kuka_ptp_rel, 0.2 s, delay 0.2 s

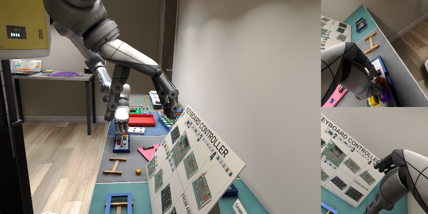R joints 78 77 -87 103 -103 35 -152, 626 -260 342, 4 2 -100, 91 41 5, 104, tips 9 -10 133, 25 112 135, 7 113 135, -11 113 131. L joints -1 54 -46 122 46 -40 -21, 376 220 41, 3 -3 -100, -39 92 -4, 8, tips 16 -32 133, 17 -67 136, 7 -47 73, -11 -44 65. Torso joints 905. Base. Camera 753 -665 480, -20 94 -28, 97 22 6

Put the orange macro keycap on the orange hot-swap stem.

L: PTP_REL {A1 0.11, A2 0.35, A3 0.30, A4 0.98, A5 -0.08, A6 -0.65, A7 0.72}
L: GRIP(15.9)
L: SET_thumb({thumb_x -0.2, thumb_y 1.0, thumb_z 0.1})
